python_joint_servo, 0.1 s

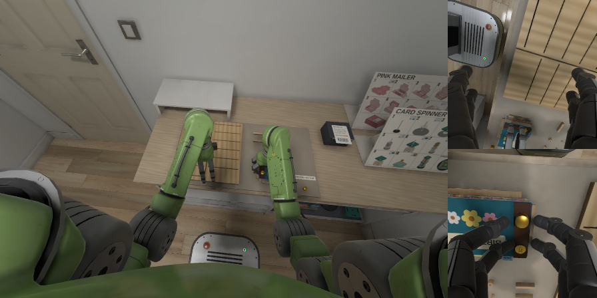R joints -9 -5 26 86 128 137 43, 461 -138 66, 0 0 -100, -7 100 0, 31, tips 18 -24 146, 18 22 147, -18 20 147, -18 -20 146. L joints -14 -36 81 66 57 -144 -93, 415 111 167, 0 0 -100, 97 26 0, 126, tips 18 74 147, 18 -75 147, -18 -74 147, -18 74 147. Torso joints 765. Base. Camera 100 7 816, 51 5 -86, 10 -99 0
right.servo_j([-0.159, -0.080, 0.462, 1.493, 2.231, 2.394, 0.752])
right.gripper.move(0.031)
right.move_thumb(0.018, -0.024, 0.146)
right.move_index(0.018, 0.022, 0.147)
right.move_middle(-0.018, 0.020, 0.147)
right.move_ring(-0.018, -0.020, 0.146)
left.servo_j([-0.253, -0.628, 1.421, 1.148, 0.997, -2.515, -1.631])
left.gripper.move(0.126)
left.move_thumb(0.018, 0.074, 0.147)
left.move_index(0.018, -0.075, 0.147)
left.move_middle(-0.018, -0.074, 0.147)
left.move_ring(-0.018, 0.074, 0.147)
torso.move(0.765)
base.move(0.000, 0.000, 0.000)

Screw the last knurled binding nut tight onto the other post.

right.gripper.move(0.028)
right.move_thumb(0.019, -0.022, 0.146)
right.move_middle(-0.018, 0.021, 0.147)
right.move_ring(-0.018, -0.021, 0.147)
left.move_index(0.018, -0.074, 0.147)
